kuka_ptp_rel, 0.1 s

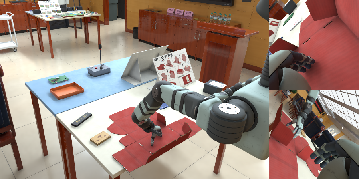R joints 91 85 49 94 0 -44 -125, 417 -342 908, 26 39 -88, 40 79 47, 50, tips 13 8 105, 18 71 106, 3 70 105, -11 71 102. L joints 90 -9 -10 64 -46 -6 -47, 507 28 794, -8 -6 -99, -29 96 -3, 81, tips 13 7 103, 18 -88 104, 3 -88 105, -11 -89 102. Torso joints 794. Base. Camera -193 806 1629, 67 -59 -45, -65 -76 2

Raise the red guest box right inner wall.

R: PTP_REL {A1 -9.51, A2 -2.01, A3 9.15, A4 -2.02, A5 -1.10, A6 -1.14, A7 0.38}
R: GRIP(49.8)
L: PTP_REL {A1 -0.66, A2 0.02, A3 -0.17, A4 -0.74, A5 -0.03, A6 0.02, A7 0.14}
L: GRIP(80.5)
L: SET_thumb({thumb_x 0.9, thumb_y -0.5, thumb_z -0.3})
SET_torso({t1 3.2})
